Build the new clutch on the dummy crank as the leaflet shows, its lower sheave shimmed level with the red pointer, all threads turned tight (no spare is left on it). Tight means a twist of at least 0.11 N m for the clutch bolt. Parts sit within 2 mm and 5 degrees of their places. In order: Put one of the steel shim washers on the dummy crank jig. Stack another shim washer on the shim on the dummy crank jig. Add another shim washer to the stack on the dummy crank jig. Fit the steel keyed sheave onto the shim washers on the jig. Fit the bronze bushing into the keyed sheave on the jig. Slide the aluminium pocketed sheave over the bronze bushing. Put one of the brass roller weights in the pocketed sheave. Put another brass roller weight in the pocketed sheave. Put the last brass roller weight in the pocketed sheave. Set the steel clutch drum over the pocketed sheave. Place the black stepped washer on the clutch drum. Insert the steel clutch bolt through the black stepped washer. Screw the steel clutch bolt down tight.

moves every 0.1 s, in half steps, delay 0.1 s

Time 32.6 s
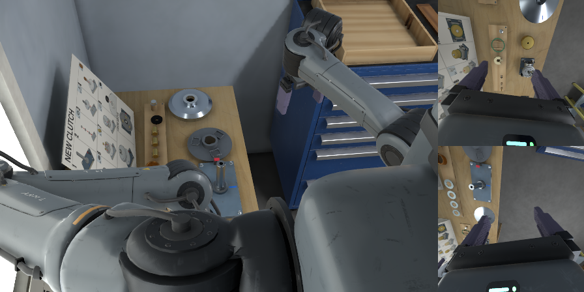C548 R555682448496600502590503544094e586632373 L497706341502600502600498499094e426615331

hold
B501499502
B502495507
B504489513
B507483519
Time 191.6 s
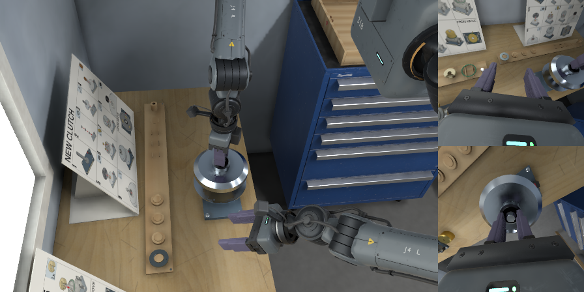C548 R509731444500600500506500600026e513612500 L511715378422557525531500595060e605630313

R500500500500392500500e502488494
R500500500500390500500e500498500
R500500500500390500500e498504506
R500500500500390500500e498504506
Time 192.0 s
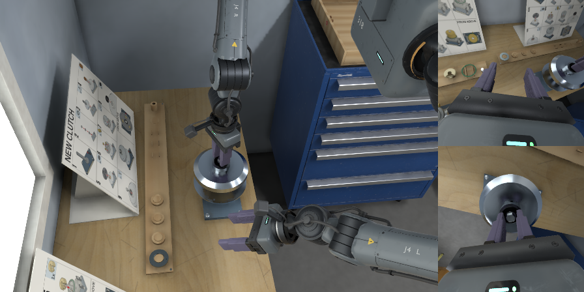C548 R509731444500600500423500564026e513611499 L511715378422557525531500595060e605630313

R500500500500390500500e500498500
R500500500500390500500e502496494
R500500500500390500500e500500500
R500500500500390500500e500502500
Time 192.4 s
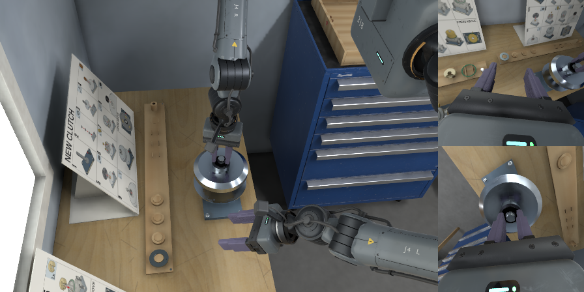C548 R509731444500600500400500496026e513611499 L511715378422557525531501595060e605629313

R500500500501390498500e500500500
R500498500500390500500e500504500
R500500500500390500500
R500500500500390500500
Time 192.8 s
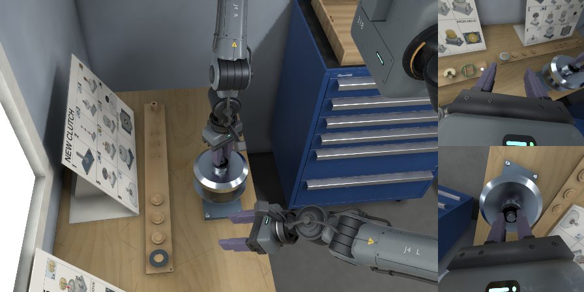C548 R509731444500600500436500423026e514610498 L511715378422557525531501595060e605629313

R498500499500390500500
R500500500500398500500
R500500500500438500500
hold
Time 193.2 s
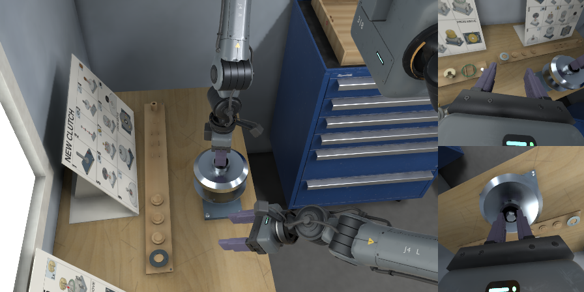C548 R509731444500600500510500401026e516604493 L511715378422557525531501595060e605629313

R500500500500498500500
R502500501500500500500
R502500501500500500493
hold
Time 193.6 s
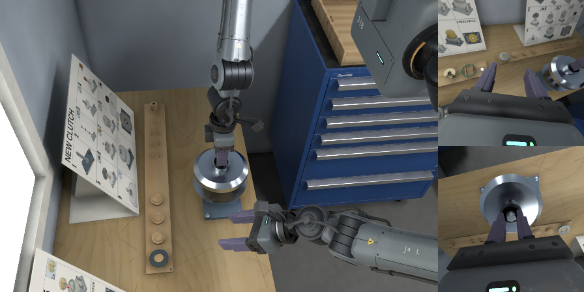C548 R509731444500600500512500401026e516604493 L511715378422557525531501595060e605629313

hold
hold
hold
R500500500500500500493
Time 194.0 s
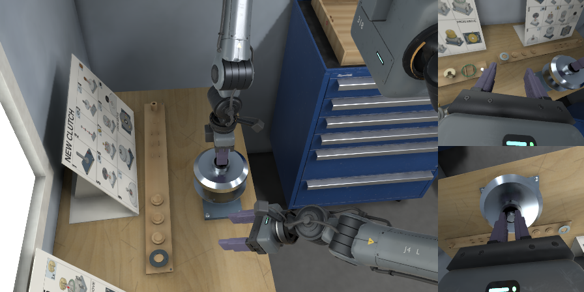C548 R509731444500600500512500401019e516604493 L511715378422557525531501595060e605629313

hold
hold
R500500500500508500494
R500500500500546500494
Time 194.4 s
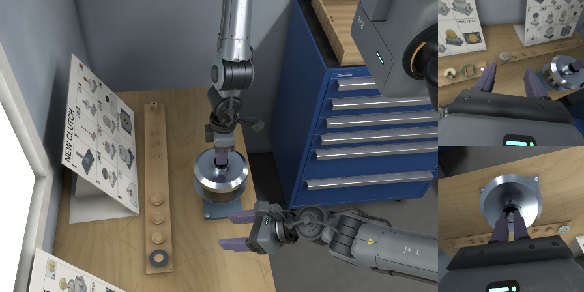C548 R509731444500600500511500401016e516604493 L511715378422557525531501595060e605629313

R500500500500588500500
R500500500500606500500
R500500500500608500500
R500500500500610500500
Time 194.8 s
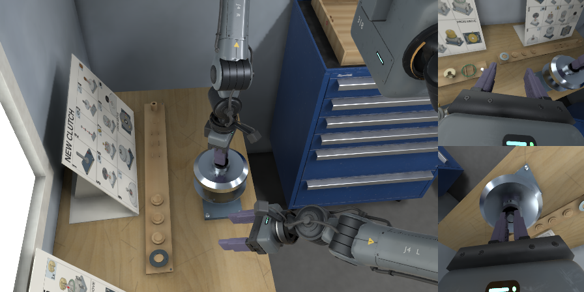C548 R509731444500600500449500414016e513611499 L511715378422557525531501595060e605629313

R500500500498610499500
R500500500498610499500
R500500500500610500500
R500500500500610500500
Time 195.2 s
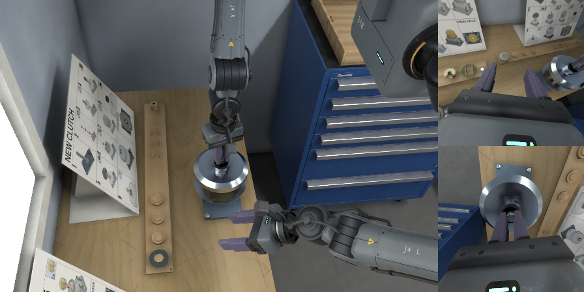C548 R509731444500600500400500491016e512619504 L511715378422557525531501595060e605629313

R500500500500610500500
R500500500500610500500
R499500502500610500500
R499500502500610500500
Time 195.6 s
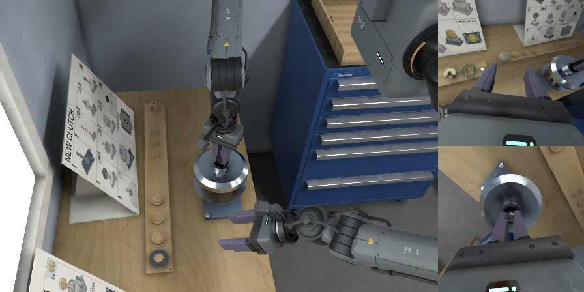C548 R509731444500600500420500560016e512627508 L511715378422557525531501595060e605629313

R499500502500610500500
R499500502500610500500e503528510
R499500502500610500500
R499500502500608500500e500506503
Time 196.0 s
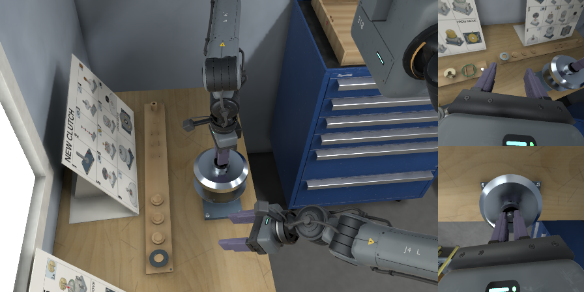C548 R509731444500600500502500600016e512634511 L511715378422557525531501595060e605629313

R499500502500610500500e500500500
R499500502500610500500e500498497
R499500502500610500500e500500500
R499500502500610500500e500500497
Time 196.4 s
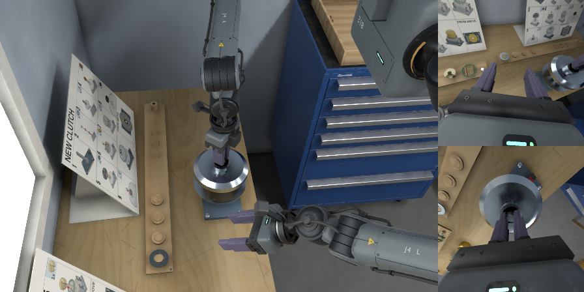C548 R509731443500600500568500573016e512634511 L511715378422557525531501595060e605629313

R499500502500610500500e500502500
R499500502500610500500e499496502
R499500502500610500500e498492499
R499500502500610500500e500500497
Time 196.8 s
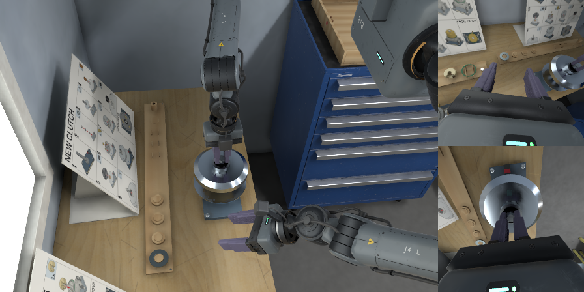C548 R509731443500600500599500488016e512633511 L511715378422558525531501595060e605630313

R499500502500610500500e500500500
R499500502500610500500e500502500
R499500502500608500500
R499500502500594500500
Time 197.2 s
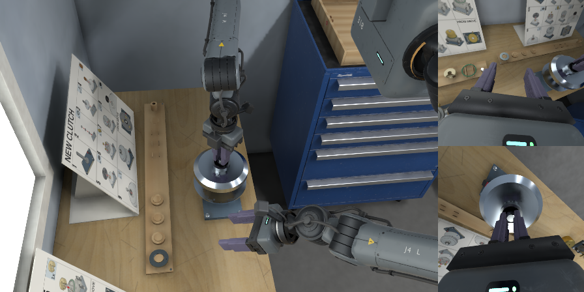C548 R509731443500600500558500418016e512635511 L511715378422557525531501595060e605630313

R499500502500578500500
R499500502500560500500
R499500502500542500500e501504498
R499500502500522500500
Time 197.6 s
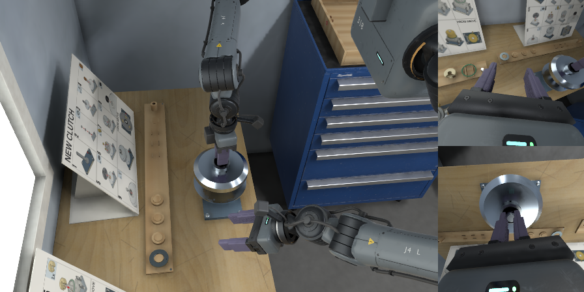C548 R509731443500600500515500401017e513639512 L511715378422557525531501595060e605629313

hold
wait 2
R499500502500502500514
hold
hold
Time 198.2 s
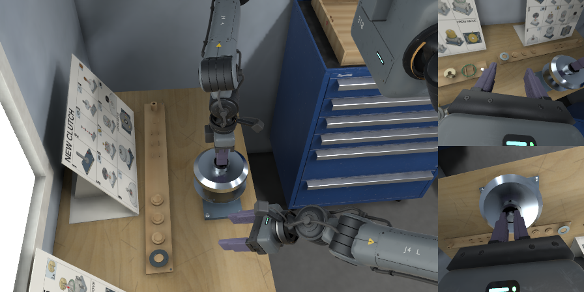C548 R509731443500600500512500401017e513638512 L511715378422557525531501595060e605629313

hold
hold
hold
hold
hold
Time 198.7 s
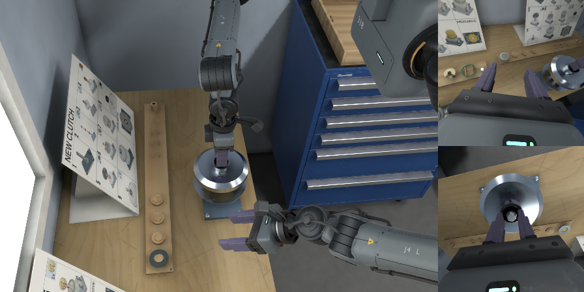C548 R509731444500600500512500401031e513638513 L511715378422557525531501595060e605629313

hold
R503474502500498500540
R505446506500492500540e490452507
R508436519500482500540e486424515
R516442532501472498540e489424524
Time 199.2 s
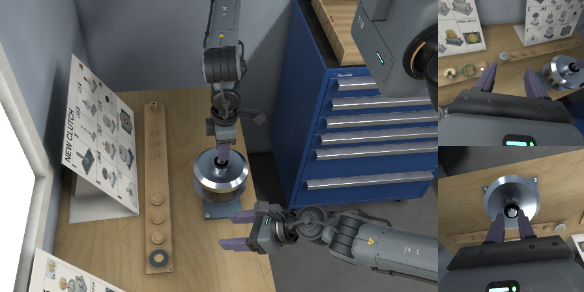C548 R510720446500600500521500402046e511629515 L511715378422557525531501595060e605629313

R521454539501466498540e492436527
R521466539500464500540e497444530 Le500500500
R522472537500464500526e500456533
R522476537501466498500e501472531 Le498498499
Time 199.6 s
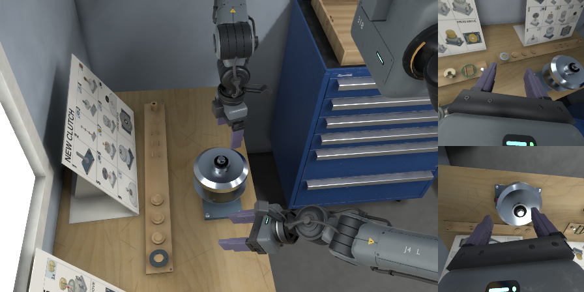C548 R515713454499600500544500410094e510617522 L511715378422557525531501595060e605630313

R522478537501466498500e502476534
R517478533500468500500
R515486527500474500500
R511488518500482500500
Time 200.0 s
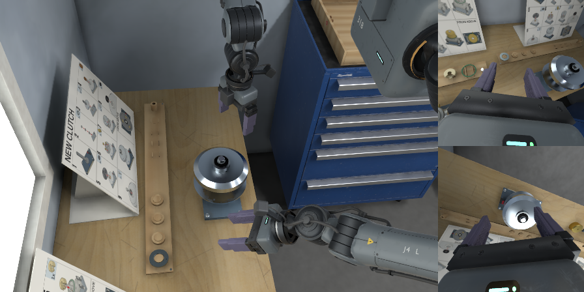C548 R519709461500600500564500423094e511612528 L511715378422557525531500595060e604629313

hold
R500498503
hold
hold
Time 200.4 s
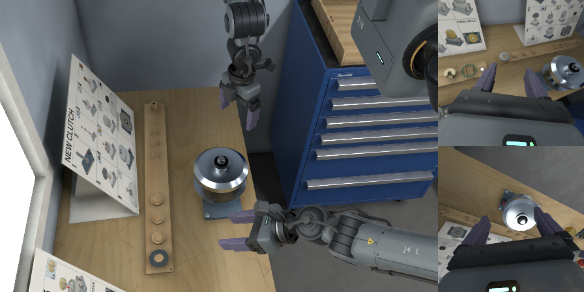C548 R519708462500600500566500425094e511612530 L511715378422557525531501595060e604629313

hold
hold
hold
hold
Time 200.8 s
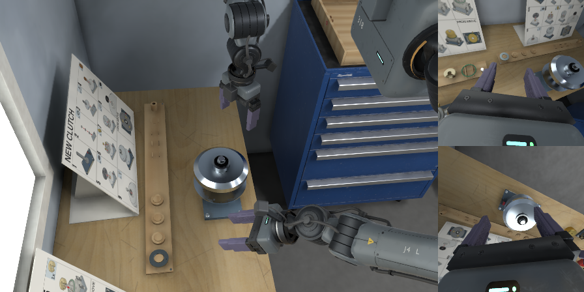C548 R519708462500600500566500425094e511612530 L511715378422557525531501595060e604629313

hold
hold
hold
hold
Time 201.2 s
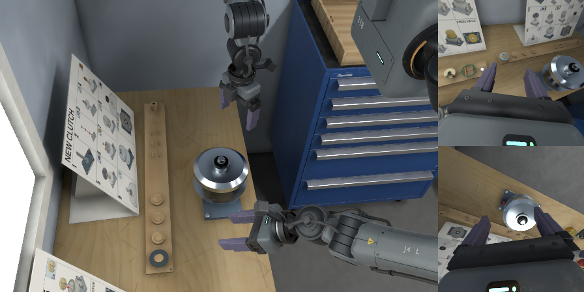C548 R519708462500600500566500425094e511612530 L511715378422557525531501595060e604629313

done
